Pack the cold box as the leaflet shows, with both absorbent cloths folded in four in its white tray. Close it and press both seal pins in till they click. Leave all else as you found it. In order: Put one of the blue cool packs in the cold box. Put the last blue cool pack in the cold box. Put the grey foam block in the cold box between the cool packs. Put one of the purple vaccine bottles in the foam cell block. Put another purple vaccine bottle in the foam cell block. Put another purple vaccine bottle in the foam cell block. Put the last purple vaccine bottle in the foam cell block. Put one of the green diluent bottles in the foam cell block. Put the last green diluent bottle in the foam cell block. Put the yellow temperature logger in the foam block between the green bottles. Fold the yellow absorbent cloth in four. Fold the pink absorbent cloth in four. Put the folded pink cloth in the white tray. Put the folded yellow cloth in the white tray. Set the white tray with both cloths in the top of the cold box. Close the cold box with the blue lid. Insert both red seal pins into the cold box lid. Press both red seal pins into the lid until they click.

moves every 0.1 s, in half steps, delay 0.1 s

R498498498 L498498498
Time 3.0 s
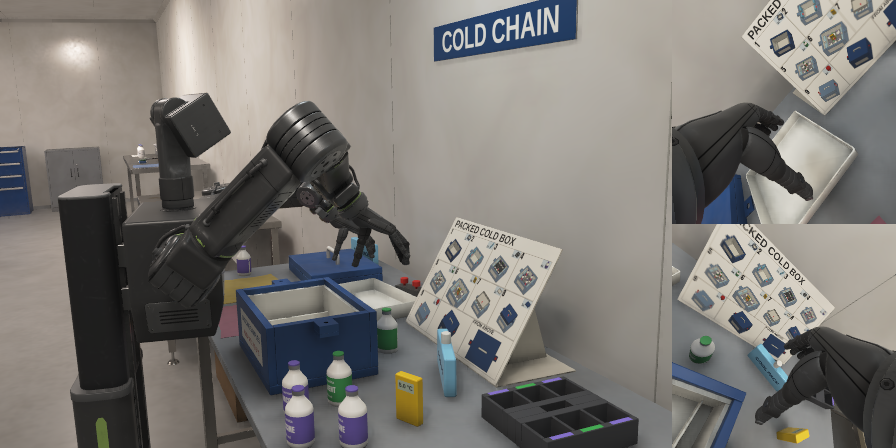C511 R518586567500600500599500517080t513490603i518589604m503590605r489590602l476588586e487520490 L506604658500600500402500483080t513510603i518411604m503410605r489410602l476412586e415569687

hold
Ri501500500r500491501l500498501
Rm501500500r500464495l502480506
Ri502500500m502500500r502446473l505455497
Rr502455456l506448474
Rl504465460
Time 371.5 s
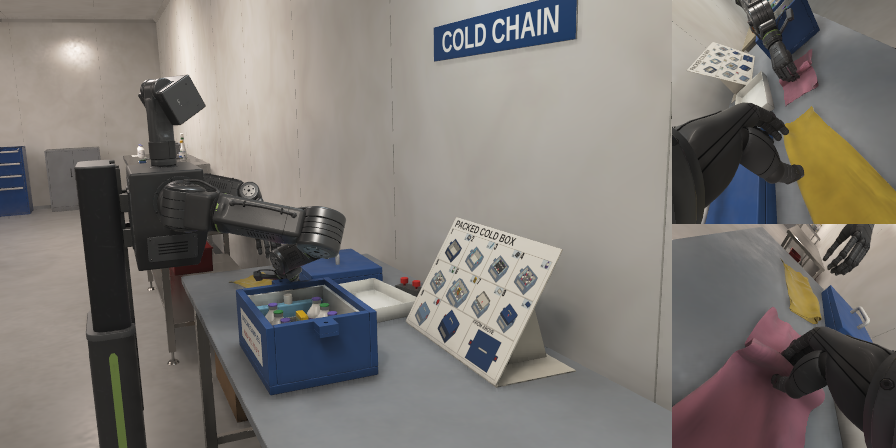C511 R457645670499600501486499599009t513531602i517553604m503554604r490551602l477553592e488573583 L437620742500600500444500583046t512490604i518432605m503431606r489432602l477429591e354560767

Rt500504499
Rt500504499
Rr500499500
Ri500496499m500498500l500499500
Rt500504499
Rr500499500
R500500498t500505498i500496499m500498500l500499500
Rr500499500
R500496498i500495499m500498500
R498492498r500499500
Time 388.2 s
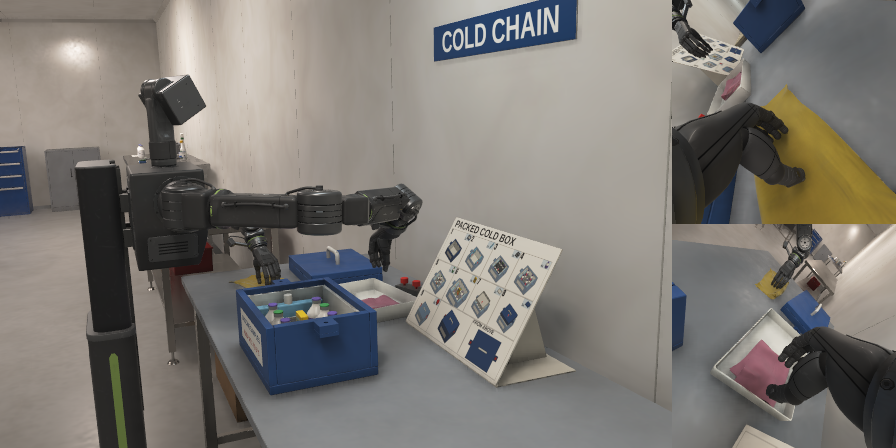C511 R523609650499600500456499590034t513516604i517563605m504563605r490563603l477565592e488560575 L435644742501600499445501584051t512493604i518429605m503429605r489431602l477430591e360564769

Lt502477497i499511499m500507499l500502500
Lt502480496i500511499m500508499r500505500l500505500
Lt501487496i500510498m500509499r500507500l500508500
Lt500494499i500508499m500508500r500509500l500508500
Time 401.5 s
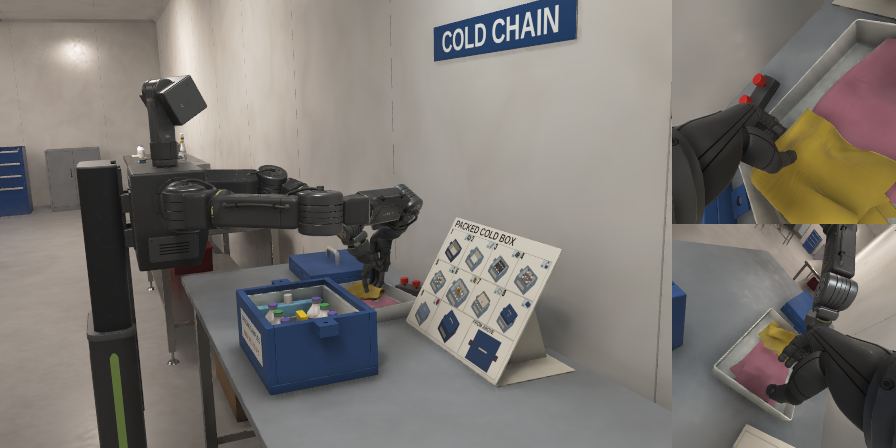C511 R523610650499600500456499590034t513516604i517563605m504563605r490563603l477565592e488561575 L517639697480598492409478465014t513473604i518447605m503446605r489446603l477445592e445563731

L486480497504502489500t500501500i500499500m500499500r500499500l500497500
L482472499504502491500t500503500i500497500m500497500r500496500l500495500
L478462500504504491500
L473454501501504492500
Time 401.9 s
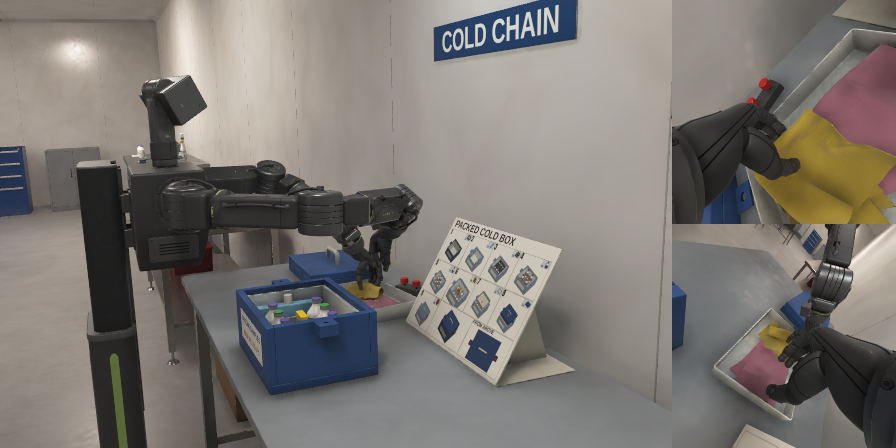C511 R523610650499600500456499590034t513516604i517563605m504563605r490563603l477565592e488560575 L516636697487599495408486465028t512481604i517440605m503440605r489440603l477439592e444559733

L473448503501504492500
L473446503501504492500
L473446503503506493500
L475456503503504494500e485470517
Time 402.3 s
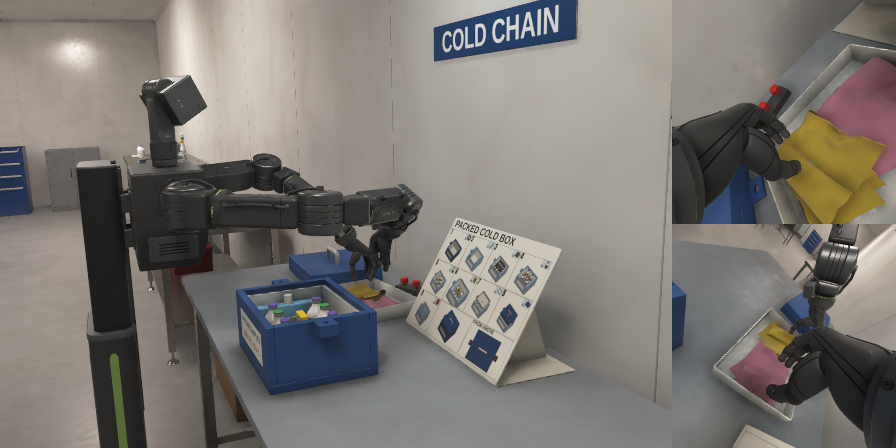C511 R523609650499600500456499590034t513516604i517563605m504563605r490563603l477565592e488560575 L512628697492600497406491467033t512484604i517437605m503438605r489437603l477435592e440554738

L481464503503504494500e488472512
L487478502
hold
L496496499
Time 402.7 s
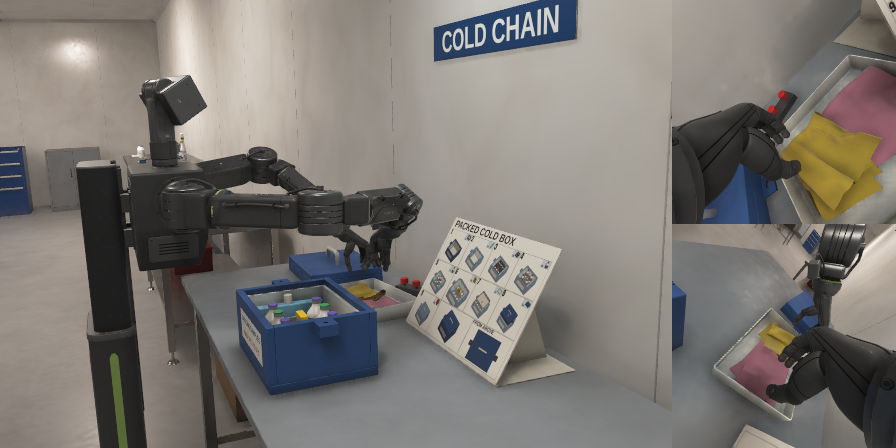C511 R523609650499600500456499590034t513516604i517563605m504563605r490563603l477565592e488560575 L509622698495600499405495469033t512484604i517437605m503437605r489437603l477435592e438549741

hold
hold
L496502491500498500500t501495500i500504500m500505500r500506500l500503500
L495508481500494498500
L493514464501490496500i500504500
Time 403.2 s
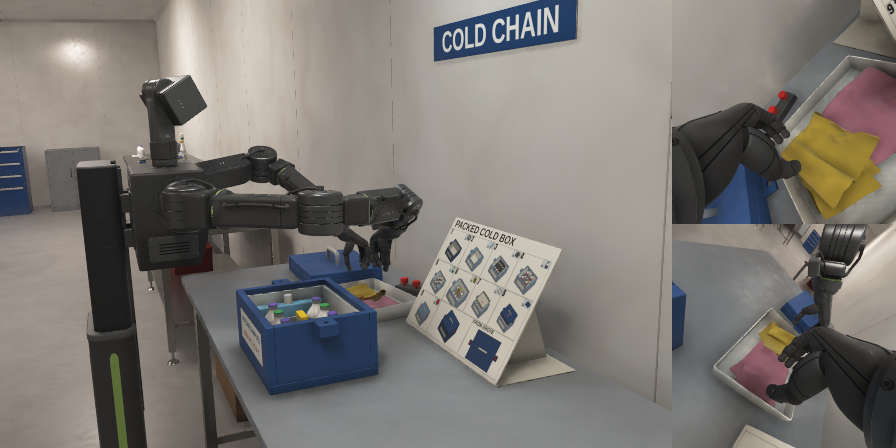C511 R523610650499600500456499590034t513516604i517563605m504563605r490563603l477565592e488560575 L509622697495600499405495469032t512483604i517438605m503438605r489438603l477436592e438549741

L491520451503486494500i500501500m501500500l500503500
L491524441503484494500t500493499i500503500m500501500
L489526439503484493500t500499500i501500500
L489528437503484493500t500496499i500503499m500502499
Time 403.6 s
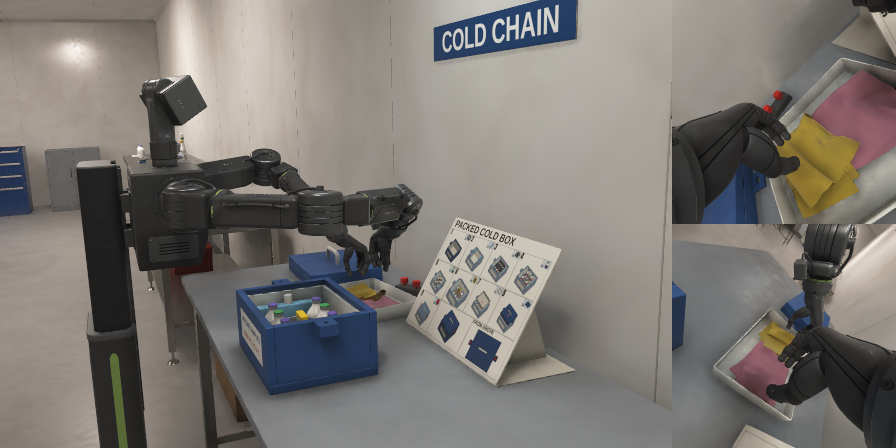C511 R523610650499600500456499590034t513516604i517563605m504563605r490563603l477565592e488560575 L508626689498600500408498461021t513476604i517442605m504442605r489443603l477440592e443552734

L489528439503484493500t500503501i500500501m500501500e531520445
L490528443501486494500i500500501
L491528449501486494500
L493528464
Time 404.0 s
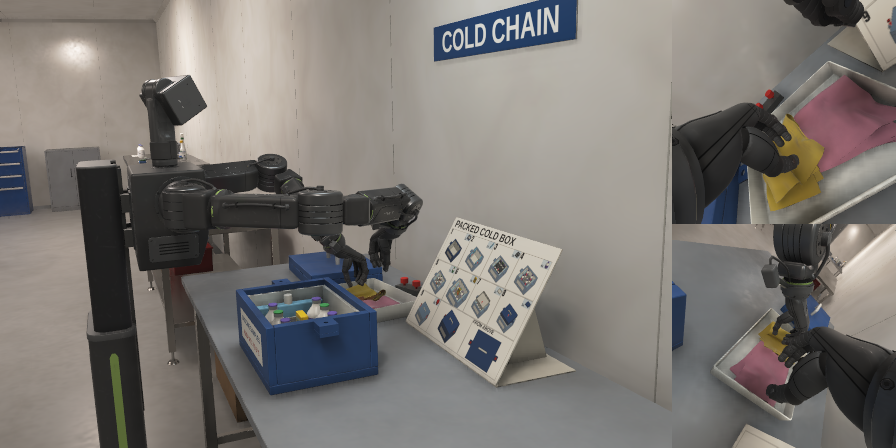C511 R523609650499600500456499590034t513516604i517563605m504563605r490563603l477565592e488560575 L507630680501600501411502454022t513477604i518443606m504443605r489443603l477440592e447555727

L496528479i500500499
L496530491
L496530497500498500500
L496526499
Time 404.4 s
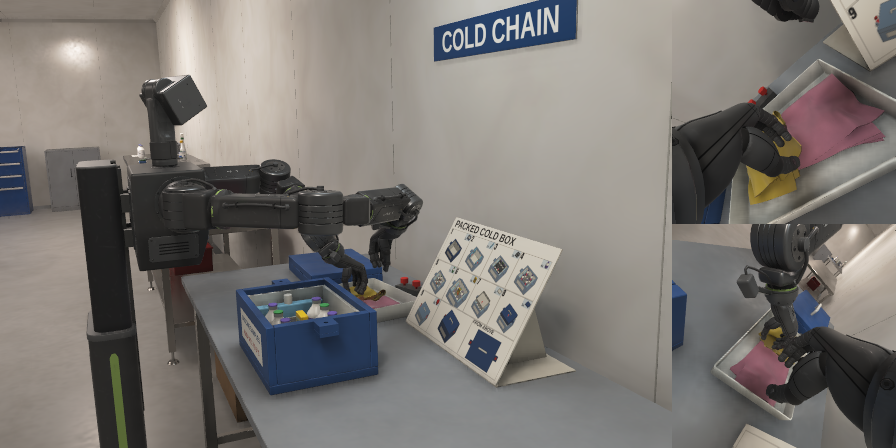C511 R523610650499600500456499590034t513516604i517563605m504563605r490563603l477565592e488560575 L506635675503600502413503450023t513478605i518443605m503443605r489443603l477440592e449559722

L498518500
L498510502
L498504502
hold
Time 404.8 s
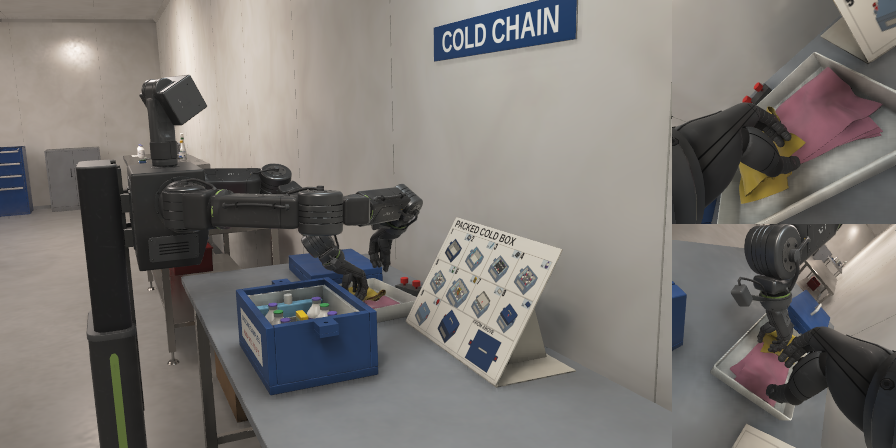C511 R523610650499600500456499590034t513516604i517563605m504563605r490563603l477565592e488560575 L506639675503600502414503449023t513479605i518443605m503443605r489443603l477440592e449562721

hold
Lt500496499i500501500m500502500r500504500l500503500
Li500504500m500504500l500504500
Lt500496500m500503500
Lt500499500i500499500m500499500r500503500l500504499
